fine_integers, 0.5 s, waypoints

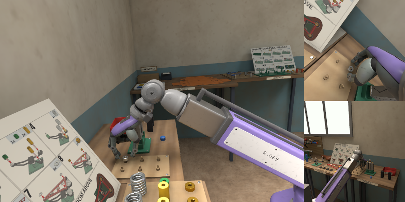R 616 -215 856, 0 0 -100, 96 -29 0, 35, tips 15 23 122, 24 73 123, 6 72 123, -9 31 78, -18 31 69. Base. Camera 632 365 1181, -20 -94 -26, -97 23 -9
61639,-21451,85597,25195,18751,15,3471,1534,2289,12192,2395,7277,12284,619,7242,12316,-887,3101,7757,-1783,3129,6883,0,0,0

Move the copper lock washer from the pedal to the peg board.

59974,-24140,95597,25160,18703,-215,3448,1545,2299,12193,2329,7222,12350,615,7249,12313,-918,3111,7769,-1813,3273,7056,2,1,3
